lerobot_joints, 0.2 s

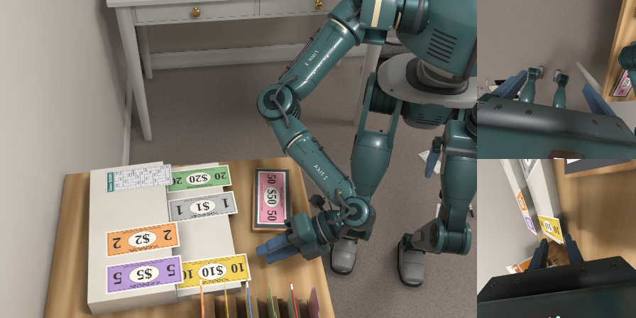R joints 55 35 -72 82 8 -107 18, 557 -367 842, 29 -81 -51, -19 47 -86, 33. L joints 98 12 -84 93 99 -97 82, 416 -17 1018, 0 0 -100, 0 -100 0, 110. Torso joints 364. Base. Camera 1140 -305 1809, -65 -13 -75, -20 98 0
{"right_j1.pos": 55.2, "right_j2.pos": 35.3, "right_j3.pos": -72.2, "right_j4.pos": 82.2, "right_j5.pos": 7.7, "right_j6.pos": -106.7, "right_j7.pos": 18.3, "right_grip.pos": 30, "left_j1.pos": 98.3, "left_j2.pos": 12.1, "left_j3.pos": -84.2, "left_j4.pos": 92.9, "left_j5.pos": 98.6, "left_j6.pos": -97.1, "left_j7.pos": 81.8, "left_grip.pos": 100, "t1.pos": 364.2, "forward.pos": 0.0, "left.pos": 0.0, "turn_left.pos": 0.0}

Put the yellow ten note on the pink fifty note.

{"right_j1.pos": 55.4, "right_j2.pos": 34.6, "right_j3.pos": -72.0, "right_j4.pos": 80.9, "right_j5.pos": 7.5, "right_j6.pos": -106.3, "right_j7.pos": 18.5, "right_grip.pos": 30, "left_j1.pos": 98.3, "left_j2.pos": 12.1, "left_j3.pos": -84.2, "left_j4.pos": 92.9, "left_j5.pos": 98.6, "left_j6.pos": -97.1, "left_j7.pos": 81.7, "left_grip.pos": 100, "t1.pos": 364.2, "forward.pos": -0.1, "left.pos": -0.2, "turn_left.pos": 0.0}
